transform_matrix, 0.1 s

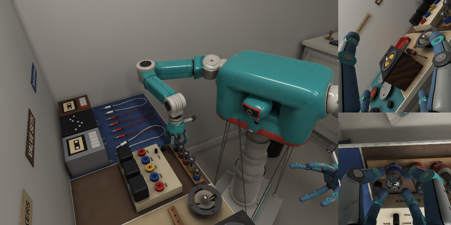R 368 -251 71, -1 0 -100, 96 30 -1, 39, tips 0 -29 123, 24 0 123, 0 24 123, -24 0 123. L 376 256 197, 72 -69 -7, -69 -71 -11, 126, tips 0 73 123, 73 0 123, 0 -73 123, -73 0 123. Base. Camera 942 218 783, -61 -53 -59, -63 77 -5
right matrix: -0.297 0.955 -0.006 0.368 0.955 0.297 0.001 -0.251 0.003 -0.005 -1.000 0.071; gripper: 0.039; thumb: 0.000 -0.029 0.123; index: 0.024 0.000 0.123; middle: 0.000 0.024 0.123; ring: -0.024 0.000 0.123
left matrix: -0.027 -0.692 0.721 0.376 -0.130 -0.713 -0.689 0.256 0.991 -0.112 -0.070 0.197; gripper: 0.126; thumb: 0.000 0.073 0.123; index: 0.073 0.000 0.123; middle: 0.000 -0.073 0.123; ring: -0.073 0.000 0.123
base: 0.000 0.000 0.000

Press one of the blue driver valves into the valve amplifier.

right matrix: -0.296 0.955 -0.004 0.367 0.955 0.296 0.001 -0.251 0.002 -0.003 -1.000 0.065; gripper: 0.030; thumb: 0.000 -0.024 0.123; index: 0.019 0.000 0.123; middle: 0.000 0.019 0.123; ring: -0.019 0.000 0.123
left matrix: -0.028 -0.692 0.721 0.376 -0.130 -0.713 -0.689 0.256 0.991 -0.113 -0.070 0.197
